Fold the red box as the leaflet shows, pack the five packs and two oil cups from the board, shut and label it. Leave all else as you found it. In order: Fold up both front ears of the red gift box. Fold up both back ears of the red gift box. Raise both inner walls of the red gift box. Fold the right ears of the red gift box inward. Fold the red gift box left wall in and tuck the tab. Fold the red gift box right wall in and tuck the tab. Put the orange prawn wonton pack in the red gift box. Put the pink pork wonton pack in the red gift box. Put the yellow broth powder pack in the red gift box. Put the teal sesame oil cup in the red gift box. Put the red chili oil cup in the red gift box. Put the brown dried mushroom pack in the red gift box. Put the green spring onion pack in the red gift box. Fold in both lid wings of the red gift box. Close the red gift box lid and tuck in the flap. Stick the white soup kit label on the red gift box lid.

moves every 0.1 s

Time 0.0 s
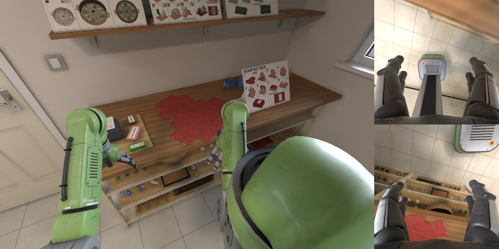C542 R542648361500600500424500435126t518426647i518574647m482574647r482426647e533613289 L434634329500600500576500565126t518574647i518426647m482426647r482574647e447599258 E460541

R500499499 L500499498
R500497499 L500497498
R500490498e500491501 L500491498e500492501
R500481498e500483500 L500482499e500483501
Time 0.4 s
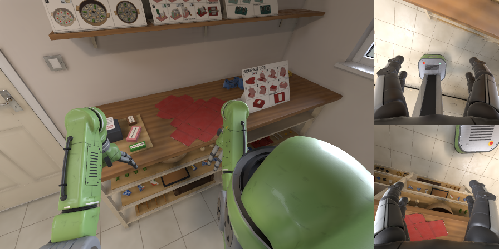C542 R542647361500600500424500435126t518426647i518574647m482574647r482426647e533613289 L434633329500600500576500565126t518574647i518426647m482426647r482574647e447599258 E460541

R500474498e500477501 L500474499e500476501
R500472498e500477501 L500472498e500473501
R500473498e500477501 L500473498e500474501
R500475499e500477501 L500475498e500476501
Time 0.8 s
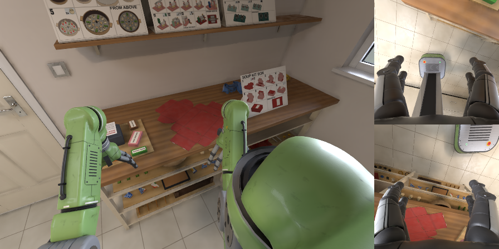C542 R542647361500600501424500435126t518426647i518574647m482574647r482426647e533614289 L434632329500600500576500565126t518574647i518426647m482426647r482574647e447598258 E460541

R500476499e500477501 L500476499e500477501
R500478499e500477501 L499479499e500479501
R500484498e500483500 L499485498e500485500
L500493498
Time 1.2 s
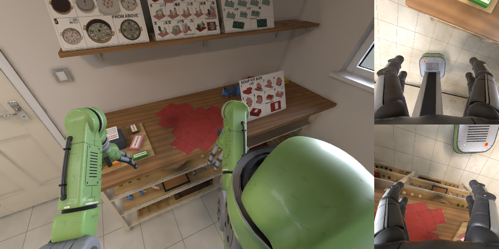C542 R542648361500600500424500435126t518426647i518574647m482574647r482426647e533613289 L434633329500600500576500565126t518574647i518426647m482426647r482574647e447598258 E460541

L500498498
hold
R499498499
hold
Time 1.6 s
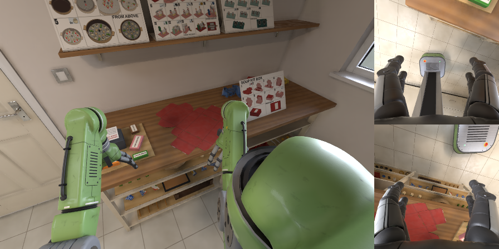C542 R542648361500600500424500435126t518426647i518574647m482574647r482426647e533613289 L434633329500600500576500565126t518574647i518426647m482426647r482574647e447598258 E460541

hold
hold
hold
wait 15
R486502504501491499500t500503500i500497500m500497500r500503500e500499501 L483506493501498501500t500497500i500504500m500504500r500496500e494504495
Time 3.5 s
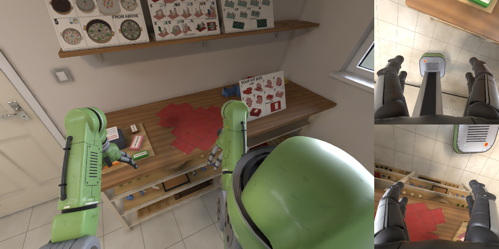C542 R542648361500600500424500435126t518426647i518574647m482574647r482426647e533613289 L434633329500600500576500565126t518574647i518426647m482426647r482574647e447598258 E460541

R469505511503481499500t500509500i500491500m500491500r500509500e496499501 L463514487502495501500t500491500i500509500m500509500r500491500e487508487
R447509519505469498500t500512500i500489500m500489500r500512500e495499502 L438524478504491502500t500488500i500512500m500512500r500488500e479516478
R431512523507461497500t500510500i500489500m500489500r500511500e492498503 L422530471506489504500t500490500i500511500m500511500r500489500e476526473
R419512524510456497500t500507500i500489500m500489500r500511500 L414532463508487507500t500493500i500511500m500511500r500489500
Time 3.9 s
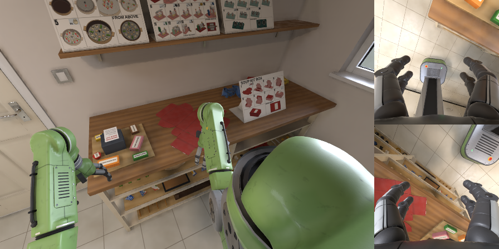C542 R519653369502600507462507408104t518440647i518560647m482560647r482440647e529612291 L407644320495600506567499575104t518560647i518440647m482440647r482560647e439605250 E460541

R415510523512456497500t500505500i500489500m500489500r500511500 L414529458509486509500t500494500i500511500m500511500r500489500
R413507521516457497500t500505500i500489500m500489500r500511500 L416524454510486512500t500495500i500511500m500511500r500489500
R412504520519458497500t500506499i500489499m500489499r500511499 L417519452510486515500t500494500i500511499m500511499r500489499
R415497522524461497500t500508500i500489495m500489495r500511495 L418510452511486520500t500493500i500511494m500511494r500489494
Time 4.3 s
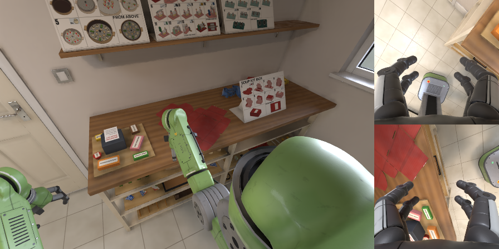C542 R484656379498596528521528406082t518447647i518546646m482546646r482454646e520616294 L373653302477596517551497586082t518553647i518455646m482455646r482546646e433619236 E460541

R422489527528463497500t500508500i500488490m500488490r500512489 L417499455511487525500t500492500i500512489m500512489r500488489
R443475537534470495500t500509498i500488485m500488485r500512485 L420482467509491531500t500491498i500512486m500512486r500487486
R465462547539476493500t500509494i500491489m500491489r500509489 L424466480507495536500t500491494i500506492m500506492r500494492
R484449553542482491500t500509491i500497494m500497494r500503494 L433450492505498540500t500491491i500503495m500503495r500497495
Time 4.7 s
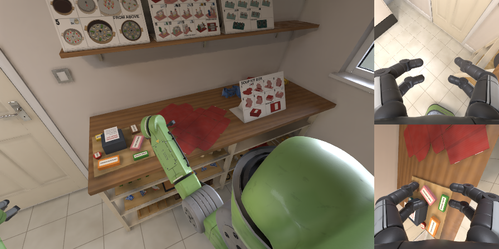C542 R463644397488574566557560444055t518459643i518531632m482531632r482469631e513621295 L340645290438575523541506591057t518541643i518468633m482468633r482532633e432627228 E460541

R496440552543486488500t500509488i500498498m500498498r500502498 L442440498503500542500t500490488i500502498m500502498r500498498
R503432545543489486500t500511493i500496498m500496498r500504498 L454432500500503543500t500489493i500503499m500503499r500497499
R505428536543491483500t500511499i500485494m500485494r500515494 L464428500498504543500t500488499i500514494m500514494r500486494
R505426525542493480500t500497501i500501500m500500501r500499500 L476426502494505542500t500503501i500501499m500501499r500500499
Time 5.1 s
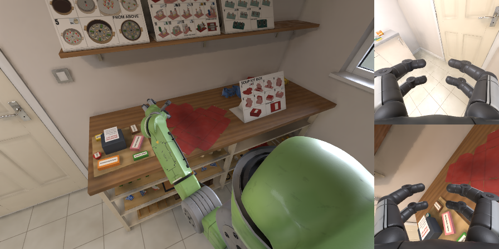C542 R463620413486536592574566485038t518471635i518525629m482525629r482475628e513624296 L321620290410536525536525590039t518528635i518473630m482473630r482526630e430630227 E460541

R504428516540494478500t500499497i500502502m500502502r500498502 L486429504491506541500t500503496
R504443508533496480500t500499495i500507503m500508503r500492503 L496442506490505534500t500501495i500495502m500495502r500505502
R503459503524497484500 L502458506492504525500i500497501m500497501r500503501
R502477500514499491500 L504477505495502514500t500499499
